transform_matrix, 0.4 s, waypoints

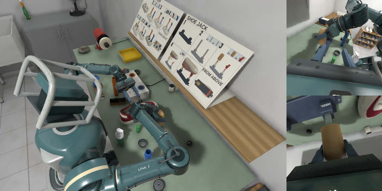R 481 4 962, 74 0 -68, 1 100 1, 57. L 379 150 1024, 14 -94 -31, -99 -15 1, 52. Base. Camera 118 -472 1749, 32 61 -72, 89 -46 0
right matrix: -0.675 0.006 0.738 0.481 0.010 1.000 0.001 0.004 -0.738 0.008 -0.675 0.962; gripper: 0.057
left matrix: 0.051 -0.989 0.137 0.379 -0.302 -0.146 -0.942 0.150 0.952 0.007 -0.306 1.024; gripper: 0.052
base: 0.000 0.000 0.000

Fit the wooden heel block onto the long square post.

right matrix: -0.671 0.006 0.741 0.478 0.013 1.000 0.003 0.004 -0.741 0.012 -0.671 0.960; gripper: 0.078
left matrix: 0.050 -0.989 0.137 0.393 -0.300 -0.146 -0.943 0.166 0.953 0.006 -0.304 1.024
